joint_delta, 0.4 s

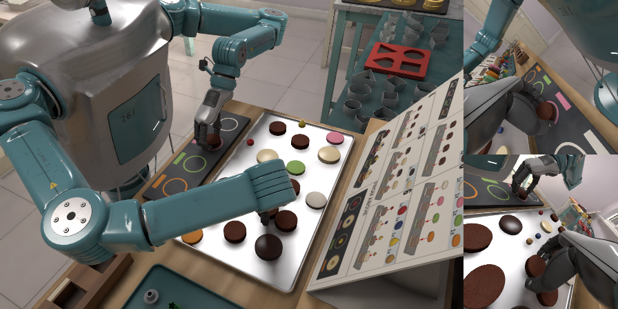R joints 95 28 -76 74 110 -77 -63, 574 -85 819, 0 0 -100, -26 97 0, 52, tips 15 13 125, 21 80 126, 4 79 125. L joints 87 42 -75 138 79 -65 3, 353 45 827, 1 0 -100, 0 100 0, 40, tips 15 -18 125, 21 -73 125, 4 -73 125. Torso joints 148. Base. Camera 740 -489 1403, -37 61 -70, 88 47 -6

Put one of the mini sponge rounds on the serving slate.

R514505482504514511502488t500506500i500494500m500495500 L503499502500506499495508t500505500i500495500m500495500 T498 B500500500
